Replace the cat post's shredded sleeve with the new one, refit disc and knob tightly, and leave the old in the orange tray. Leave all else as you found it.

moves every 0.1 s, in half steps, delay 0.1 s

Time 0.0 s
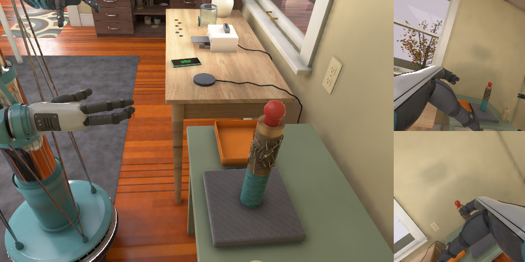C540 R457581369554517582584489447096t515488623i521606624m504606625e374519338 L410576475548536420414536465096t515512623i521394624m504394625e312526504

hold
R500502500 L500504500
R500510500e500510498 L500510500e500508508
R500520500e501520496 L500520500e501518515
R500530500e501530496 L500530500e501528515
R500540500e502538498 L500538500e504536511
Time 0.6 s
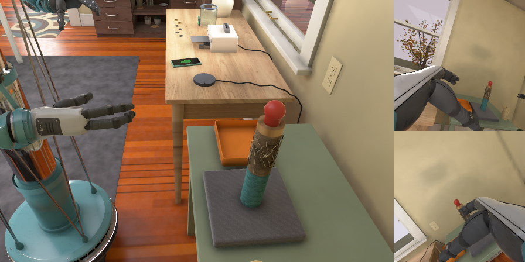C540 R457587369554517582584489447096t515488623i521606624m504606625e374523338 L410581475548536420414536465096t515512623i521394624m504394625e312529506

R500548500e506544503 L500548500e507542507
R500552500e509546506 L500554500e509542506
R500548500e506544503 L500546500e507540505
R500542500e502540498 L500540500e501538506
R500540500e500540498 L500540500e501540506
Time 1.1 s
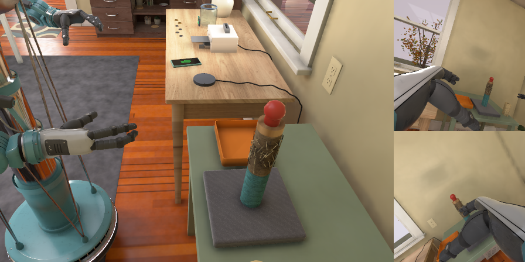C540 R457598369554517582584489447096t515488623i521606624m504606625e376535339 L410593475548536420414536465096t515512623i521394624m504394625e314540508

R500542500e500540498 L500542500e501540504
R500544500e502542500 L500544500e503540505
R500540500e500540498 L500542500e501540506
R500540500e500540498 L500540500e501540506
R500540500e500540498 L500538500e501540506
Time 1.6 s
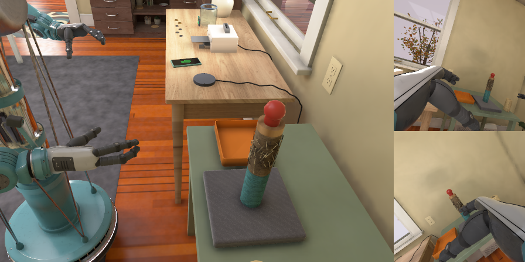C540 R457610369554517582584489447096t515488623i521606624m504606625e376546338 L410604475548536420414536465096t515512623i521394624m504394625e314551509

R500542500e500540498 L500540500e501540506
R500542500e500540498 L500542500e501542504
R500542500e500540500 L500544500e503542505
R500542500e500540500 L500542500e503540507
R500542500e502542500 L500542500e503540507
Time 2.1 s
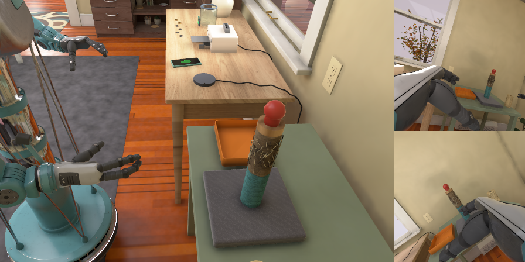C540 R457621369554517582584489447096t515488623i521606624m504606625e377557338 L410616475548536420414536465096t515512623i521394624m504394625e314562511

R500542500e504540501 L500542500e501540504
R500542500e502540500 L500542500e501540504
R500542500e502540500 L500542500e503540507
R500540500e502540498 L500540500e502538509
R502536500e501536496 L500536500e500538508
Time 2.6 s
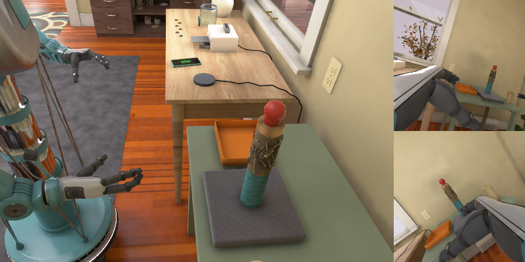C540 R457633369554517582584489447096t515488623i521606624m504606625e378568338 L410628475548536420414536465096t515512623i521394624m504394625e315573512

R500530500e495532493 L500530500e496536511
R500520500e495522493 L500520500e498524512
Re498510498 Le500510508
R500502500
hold
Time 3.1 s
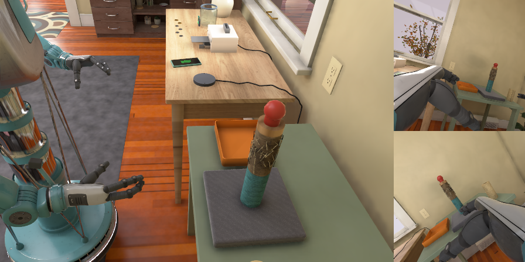C540 R457637369554517582584489447096t515488623i521606624m504606625e377573337 L410631475548536420414536465096t515512623i521394624m504394625e315578515

R500502500
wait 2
R504498503500498498500
R514488513501494494500
R529470530502486488500
R544452547503476482500e531504496
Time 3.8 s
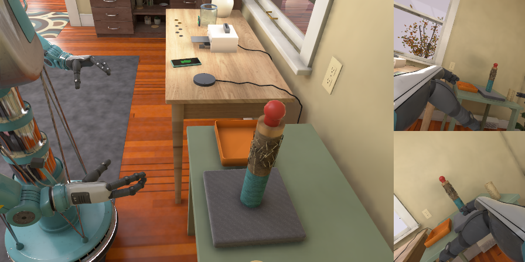C540 R461632374549513586587484453096t515488623i521606624m504606625e380573337 L410631475548536420414536465096t515512623i521394624m504394625e315578515

R553436563505466476500e544506496
R556420576506458471500e558506495
R555406584503450466500e571502494
R550396589497442463500e579496493
R539392589491436462500e585490492
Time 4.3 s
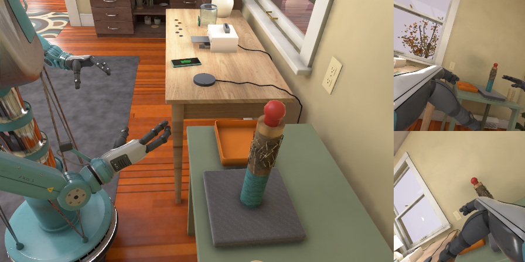C540 R472610394513503599591461489096t515488623i521606624m504606625e396574336 L410631475548536420414536465096t515512623i521394624m504394625e315578515

R528396583485434460500e591484491
R519402571476434458500e593474492
R513412556465436459500e593466492
R513426539457440461500e591456491
R518440520447448461500e585450490
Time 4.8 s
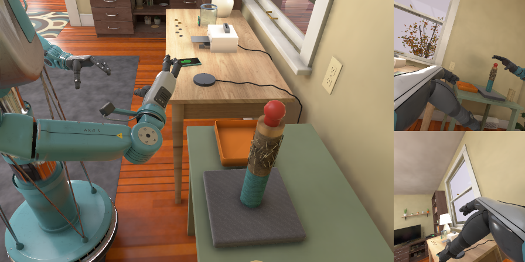C540 R476587411461533586559438551096t515488623i521606624m504606625e420566334 L410631475548536420414536465096t515512623i521394624m504394625e315578515

R529448500441460460500e578442489
R540454483436472461500e568436487
R549456469434484463500e558436487
R559456457436496463500e545438487
R565452448442506464500e535440487
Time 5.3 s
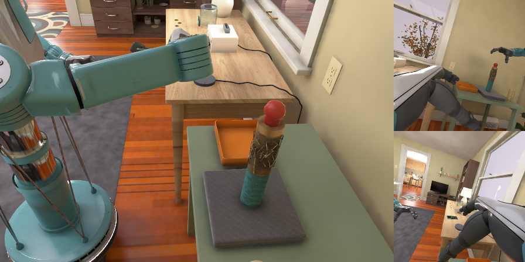C540 R487576404467585540525467591096t515488623i521606624m504606625e437550330 L410631475548536420414536465096t515512623i521394624m504394625e315578515

R564448443449512468500e527442487
R558446444455516471500e521448488
R551448449463518472500e514456489
R541452457472516476500e508466489
R531462467481514482500e505474493
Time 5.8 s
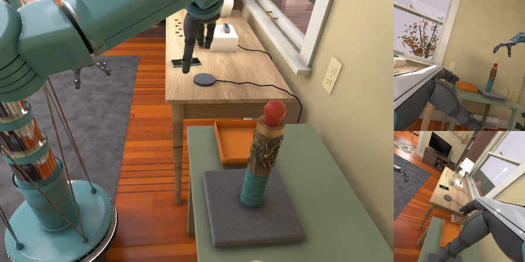C540 R504562388496600504535497594096t515488623i521606624m504606625e442537327 L410631475548536420414536465096t515512623i521394624m504394625e315578515

R520476480488510489500
R510488490493504495500
R503496496
hold
hold
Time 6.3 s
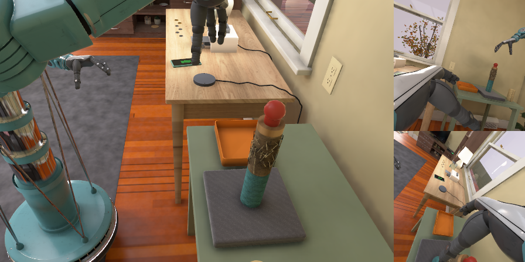C540 R506560385500600500538500593096t515488623i521606624m504606625e443534327 L410631475548536420414536465096t515512623i521394624m504394625e315578515

B501499500
B505494500
B513483500
B523472500
B531463500
B535458500
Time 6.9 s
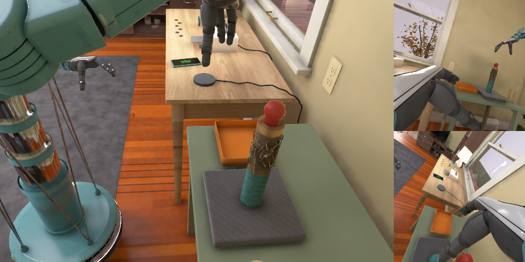C540 R516559381501600500538500593096t515488623i521606624m504606625e456534321 L420631471548536420414536465096t515512623i521394624m504394625e328578509

B535457501
B532460501
B528466500
B521475500
B511486500
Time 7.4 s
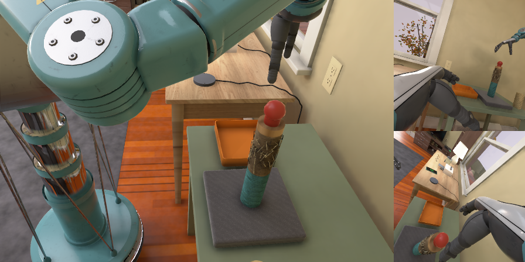C540 R545560369500600500537500593096t515488623i521606624m504606625e481534311 L449631459548537420414536465096t515512623i521394624m504394625e353578499

hold
hold
hold
hold
hold
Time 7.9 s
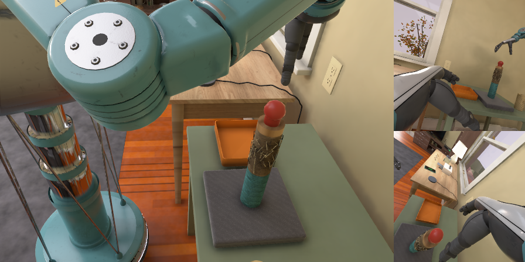C540 R545559369500600500537500593096t515488623i521606624m504606625e482534310 L449631459548536420414536465096t515512623i521394624m504394625e353578498

hold
hold
hold
hold
hold
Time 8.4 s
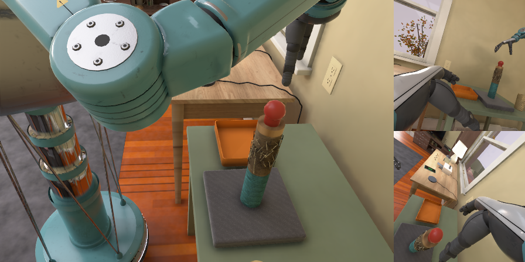C540 R545560369500600500537500593096t515488623i521606624m504606625e482534310 L449631459548536420414536465096t515512623i521394624m504394625e354578498

R498506500500494500500t500502501i500498501m500498500
R498514502500486500500t500507501i500493501m500492500
R498524502500476500500t500511501i500489501m500488500
R498530500500470500500t500512501i500487500m500488500
R496532499500468500500t500512500i500489500m500488500
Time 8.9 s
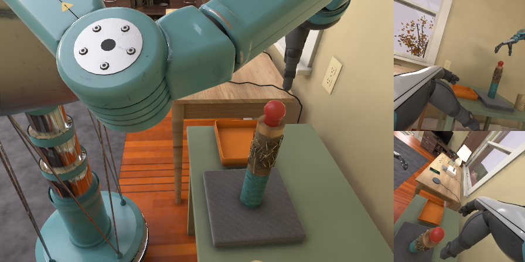C540 R545564369500600500522500598081t515498624i521594625m504595625e483537313 L449631459548536420414536465096t515512623i521394624m504394625e354578498

R496534501500466500500t500512500i500488500m500488500
R496534501500464500500t500511500i500495500m500489500
R498534500500464500500t500505500i500495500m500495500
R498532500500466500500t500504500i500496500m500496500
R498530502500466500500t500506500i500494500
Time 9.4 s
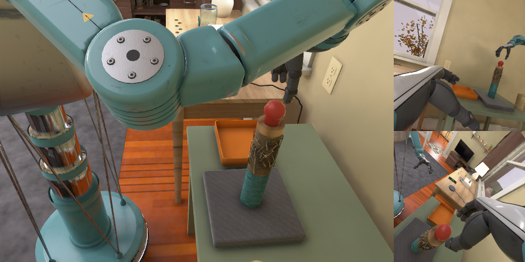C540 R544573369500600500492500600057t515511625i521584625m504583625e487540319 L449631459548536420414536465096t515512623i521394624m504394625e354578498

R498526502500466500500t500501500i500498500
R500526500498466500500t500505500i500496500m500497500
R500524500498466500500t500499500i500501500m499500500
R500522500500466500500t500499500m500501500
R500522500500464500500m500501500
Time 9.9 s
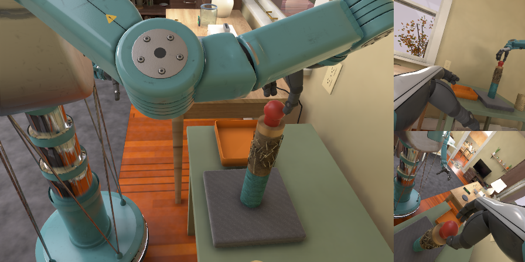C540 R544580369500600500461500592050t515515625i521579625m504580625e492542327 L449631459548536420414536465096t515512623i521394624m504394625e354578498

R500522500498464500500
R500520500498468500500e518490524
R500518500500472500500e517484518
R500512500500482500500e512488511
R500506500500492500500e505492505
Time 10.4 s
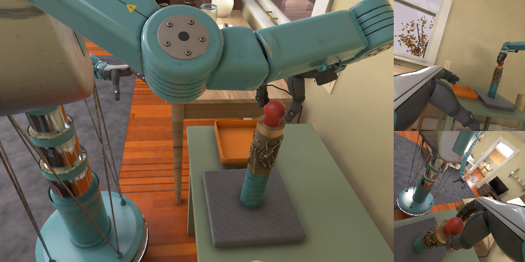C540 R544585369500600501435500576052t515513625i521581625m504581625e496539333 L449631459548536420414536465096t515512623i521394624m504394625e354578498

hold
hold
hold
hold
R498498500498500500500t500503500i500497500m500497500
R496496499t500505500i500495500m500495500
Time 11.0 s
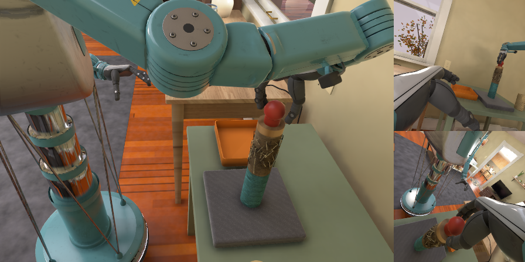C540 R544585369500600500434500575052t515514625i521580625m504580625e496539333 L449631459548536420414536465096t515512623i521394624m504394625e354578498

R496496499t500505500i500495500m500495500
Rt500505500i500495500m500495500
Rt500504500i500495500m500495500
R500500500t500499500i500495500m500495500
R500500500i500499500m500495500
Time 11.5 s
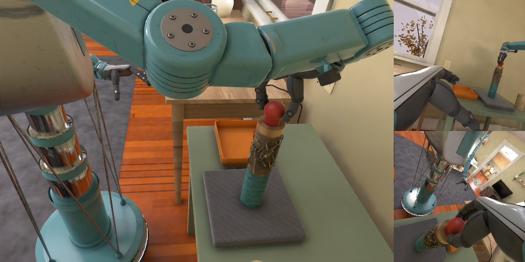C540 R543585369500600500434500575041t515517625i521573626m504572626e496539332 L449631459548536420414536465096t515512623i521394624m504394625e354578498

Rt500502500i500499500m500499500
Rt501517497i500491498m500497499
R500500498500498500500t502530492i499482495m500492497
R500502500500490500500i499482495m500491496
R500502500500480500500i499480495m501489497
R500500500500470500500t502529492i500479495m501489497e517482520
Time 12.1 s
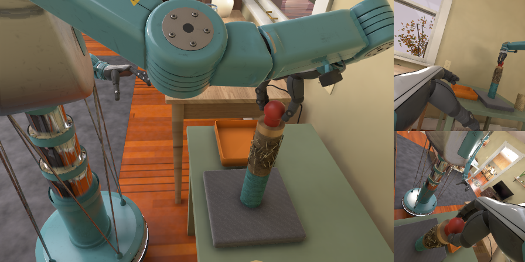C540 R543585369500600500429500570036t516520624i520573625m503571625e497538334 L449631459548536420414536465096t515512623i521394624m504394625e354578498

R500500500500464502500t501533490i500476493m501488497
R498500498498460502500t499536487i500474492m501488496e521476529
R498502498498452500500t498537487e517470528
R498502498500440500500t497537487
R498502498500428500500e520468543
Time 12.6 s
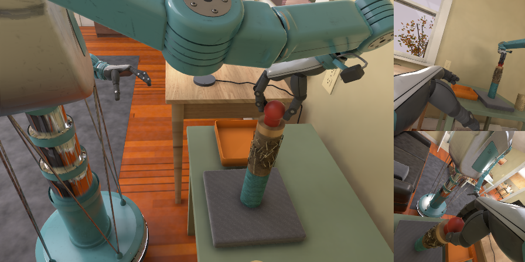C540 R543585369500600500409500542035t519520624i521572626m504569625e502532343 L449631459548536420414536465096t515512623i521394624m504394625e354578498

R498502498500416500500e523460539
R500502498500408500500e516458532
R500500500500400500500t500529491i499480494m501490496e514464521
R500500500500394500500t501531490i498478493m501489496e506462503
R500500500500392500500t502535488i498476492m500487495
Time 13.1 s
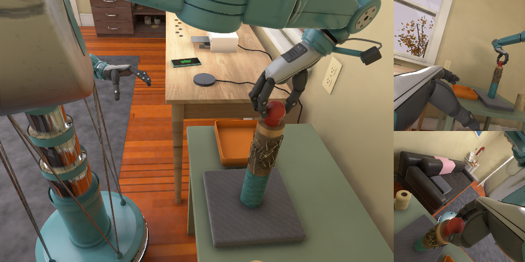C540 R543585369500600500413500451036t514520624i522572626m505571625e506521349 L449631459548536420414536465096t515512623i521394624m504394625e354578498

R500502500500392500500t503537487i498475492
R500500502500390502500t504537487
R500500502500390502500
R500500502500392500500e488474455
R500500502500392500500
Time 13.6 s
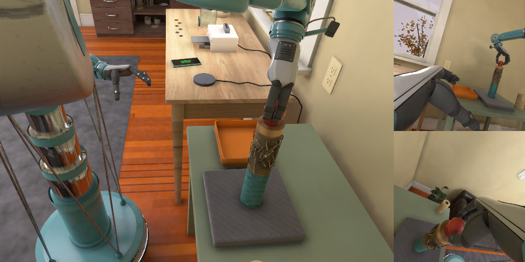C540 R543585369500600499487499401036t514520624i521572625m503571625e504515339 L449631459548536420414536465096t515512623i521394624m504394625e354578498

R500500502500412502500
R498500502500442502500
R500500502500460500500
R500500502500466500500
R498500500502466500500
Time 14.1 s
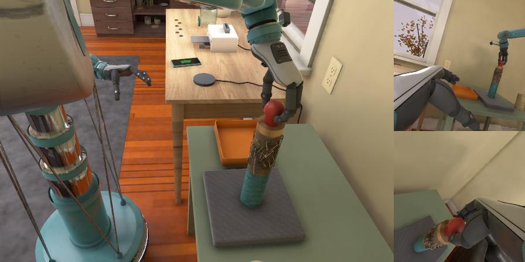C540 R543585369500600499549499413036t514521624i521572626m503571625e500513329 L449631459548536420414536465096t515512623i521394624m504394625e354578498

R498500500500464502500
R500500500500442502500
R500502500500414500500
R500502500502396500500
R498500500502392502500
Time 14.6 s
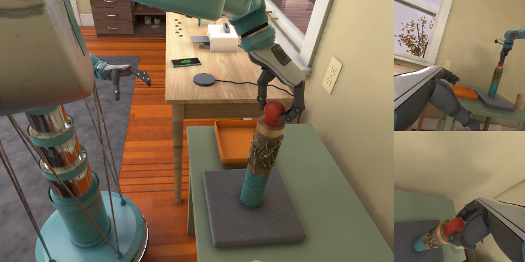C540 R543585369500600499589500454036t514521624i521572626m503571625e491512315 L449631459548536420414536465096t515512623i521394624m504394625e354578498

R498500500500396500500
R498502500500400500500
R498502500502410502500
R498502500502428502500
R500500500502452500500
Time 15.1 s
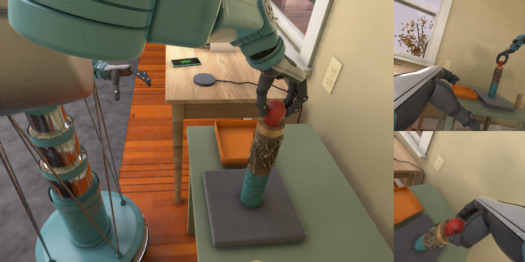C540 R543585369500600499591501542036t514521624i521572626m503571625e479513303 L449631459548536420414536465096t515512623i521394624m504394625e354578498

R500500500500478500500
R500500500500494500500t504535488i500475492m501487496
Rt503527492i500480494m501490497
Rt504528492
Rt502516497i499489498m501494499
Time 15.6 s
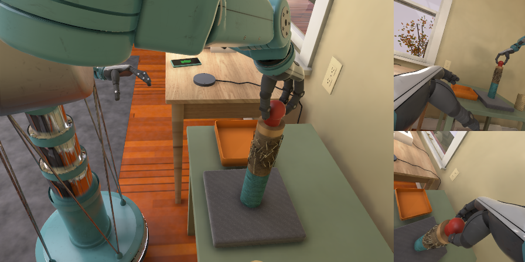C540 R543585369500600500583500556036t514520624i522572626m503571625e478513303 L449631459548536420414536465096t515512623i521394624m504394625e354578498

R500500500500504502500t500502500i499499500m500499500
R500500500500506500500t500499500i500501500m500501500
R500500500500510500500t500499500i500502500m499501500
R498500500500522500500t500499500i500502500m500502500
R498500500500544500500t500498500i500502500m500502500
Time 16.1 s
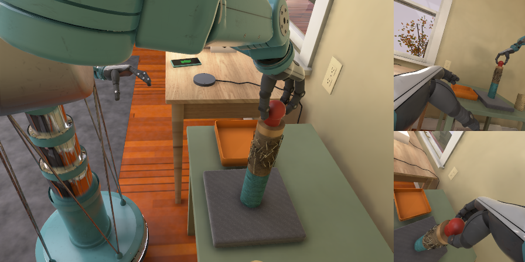C540 R543585369500600500586500551041t513518625i521574626m503573626e479514303 L449631459548536420414536465096t515512623i521394624m504394625e354578498

R500500500500568500500t501495500i500506500m500506500
R502500500500588500500t501497499m501506499e540492532
R502500500500600500500t502499500i500503500m501504500
R502498500498606498500t501501500i500499500m501500500
R500500500498608500500e568492581
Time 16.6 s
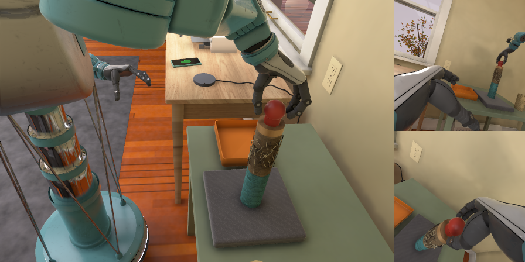C540 R543585369500600500595500470050t515515624i521580626m504579626e489513313 L449631459548536420414536465096t515512623i521394624m504394625e354578498

R500500500498610500500
R502498500498610500500
R500500502498610502500
R498500502500610502500
R498502502500608500500e527510569
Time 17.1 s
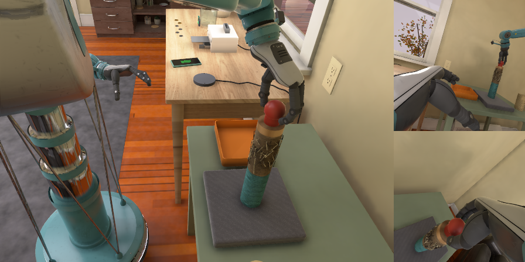C540 R543584369500600500534500406048t515515624i521578626m504578626e502514335 L449631459548536420414536465096t515512623i521394624m504394625e354578498

R498502502500608500500e523492568
R500500500500608500500
R502498500500608500500e514502552
R500500500500608502500
R502498500500608500500
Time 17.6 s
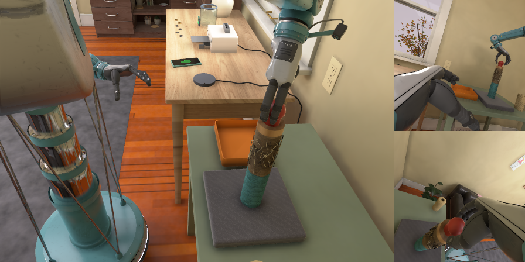C540 R543585369500600500430500429048t515515624i521578626m504578626e507514349 L449631459548536420414536465096t515512623i521394624m504394625e354578498

R500500500500608500500
R500500500498608498500
R500500498498608500500e493506474
R500500498500608500500
R500500498500608498500
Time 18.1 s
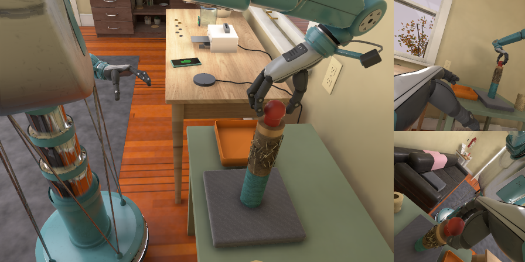C540 R543585369500600499401500513048t515515624i521578626m504578626e506518345 L449631459548536420414536465096t515512623i521394624m504394625e354578498

R498500498500606498500
R500500498502608498500
R500500500502608498500
R498498500500608498500
R498498500500606498500
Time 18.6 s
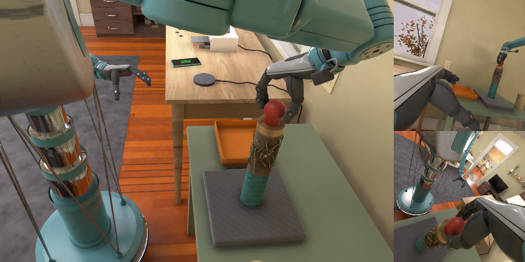C540 R543585369500600498458501591048t515515624i521578626m504578626e494516319 L449631459548536420414536465096t515512623i521394624m504394625e354578498

R498500500502604498500
R498500500502596498500
R498500500500578498500
R500498502500558498500
R499498504502530498500
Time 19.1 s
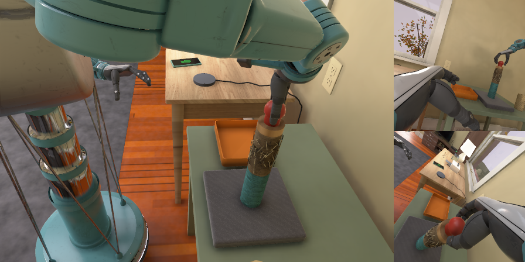C540 R543585369499600498545502589048t515515624i521578626m504578626e481514305 L449631459548536420414536465096t515512623i521394624m504394625e354578498

hold
hold
Ri500498500m500499500
R500500500500494498500t500505500i500494500m500495500
R500500500502488498500m500495500
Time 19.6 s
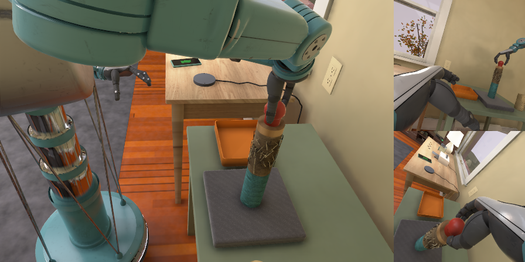C540 R543585369500600500546500589043t515517624i521575626m504575626e481514305 L449631459548536420414536465096t515512623i521394624m504394625e354578498

R500502498500474500500t500505500i500494500m500495500
R500502498498456500500t501500500i500498500m500499500
R500502500500430500500t501513498i499489498m500496499
R500500500500408502500t502527493i499480495m500492497
R500500500500398500500t503536488i499475492m500488496
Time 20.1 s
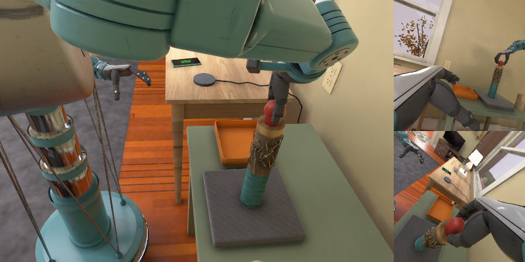C540 R543585369500600500498500600037t516520624i521573626m504572625e488516312 L449631459548536420414536465096t515512623i521394624m504394625e354578498

R500500500500396500500t502532489i499476492m500490496e561510581
R500498502498396500500t502532490i499476493m500489497
R502498502498396500500t502529491i499478493
R502498502498396500500t502527492i499480494m501491497
R502498502498398498500t501524494i499482495m501492498
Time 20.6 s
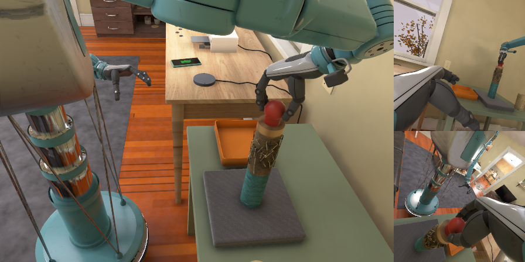C540 R543585369500600501412500547036t515520624i521572626m504571625e503519336 L449631459548536420414536465096t515512623i521394624m504394625e354578498

R500498502498396498500t501521495i500484496m501493498
R500498500498396500500t500520495i500485496m500494498
R502498500498396500500t500519496i499486497m500495499e511484547
R502498500498396498500t500518496
R502498502498396498500t500520496
